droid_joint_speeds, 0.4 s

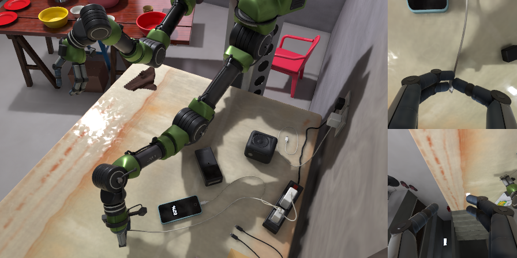R joints -34 67 77 -46 -108 -102, 717 106 1127, 48 25 -84, -48 87 -2, 52, tips 0 -35 145, 12 34 146, -12 34 147. L joints 20 54 56 -30 -82 -133, 730 513 833, 0 1 -100, 34 94 1, 0, tips 0 8 126, 12 -5 132, -12 -11 132. Torso joints 428. Base. Camera 693 884 1752, -31 -54 -78, -87 49 1

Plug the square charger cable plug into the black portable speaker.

[0.00, 0.00, 0.00, 0.00, 0.00, 0.00, 0.59, 0.000, 0.000, 0.000, 0.000, 0.000, 0.000, 0.000, 0.000, 0.000, -0.25, -0.42, 0.96, -0.36, -0.38, -0.51, 1.00, 0.000, -0.002, -0.003, 0.000, 0.003, -0.002, 0.000, 0.002, -0.002, 0.000, 0.000, 0.000, 0.000]
